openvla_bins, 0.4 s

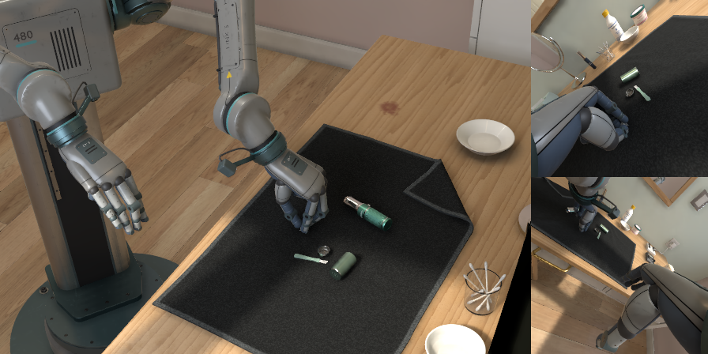R -244 48 1325, 5 78 63, 79 36 -50, 93, tips 15 -10 122, 21 103 119, 4 105 123, -13 105 119, -28 101 98. L 63 78 1393, 6 77 63, -91 -21 35, 1, tips 15 -40 121, 24 -56 121, 6 -56 122, -8 -30 72, -17 -31 64. Camera 961, -5 -77 -63

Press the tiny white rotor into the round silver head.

128 128 128 128 128 128 255 128 128 128 128 128 128 128 128 128 128 128 128 128 128 128 129 121 117 128 128 128 1 128 127 128 128 129 128 128 129 128 128 128 128 128 128 128
